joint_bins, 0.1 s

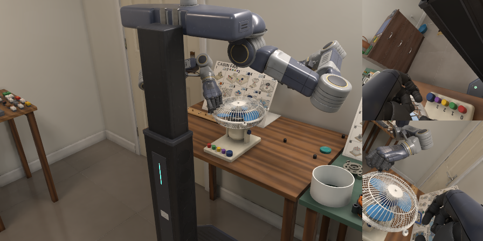R joints 83 71 -86 102 124 -80 -73, 364 -218 315, 0 30 -96, 2 95 30, 8, tips 18 30 107, 18 63 108, 6 43 74, -10 40 66, -21 39 59. L joints 70 37 -112 123 72 -87 -71, 195 46 188, 2 -10 -99, 64 76 -6, 12, tips 17 -28 105, 17 -67 108, 7 -43 74, -10 -40 66, -21 -39 59. Torso joints 712. Base. Camera -843 -822 811, 63 64 -44, 69 -72 -6

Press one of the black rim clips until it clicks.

128 128 128 128 128 128 128 22 128 128 128 128 128 128 128 128 128 128 128 128 128 128 128 129 128 127 127 128 129 126 37 128 128 128 128 128 128 128 128 128 128 128 128 128 128 128 128 128 128 128
